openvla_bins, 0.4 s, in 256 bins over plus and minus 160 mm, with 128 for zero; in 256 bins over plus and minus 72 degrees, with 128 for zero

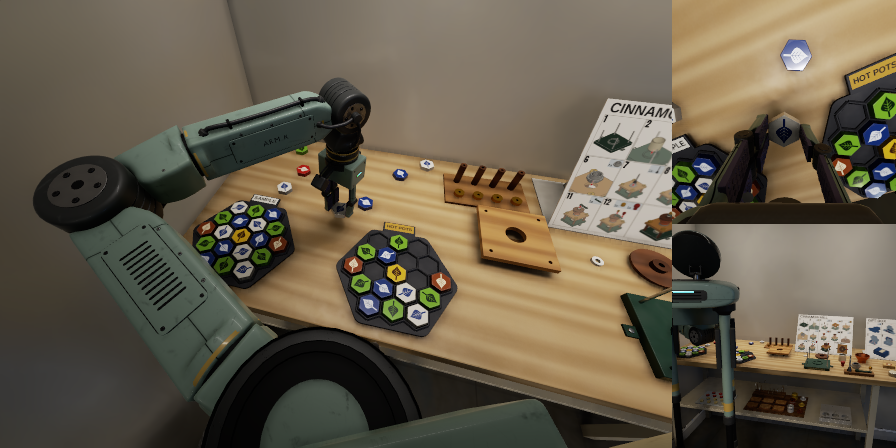R 11 -45 629, -1 61 79, 80 48 -36, 39. Base. Head -10 52. Camera 540, 0 -62 -79

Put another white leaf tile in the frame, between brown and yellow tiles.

163 181 88 128 114 110 65 128 128 128 128 128
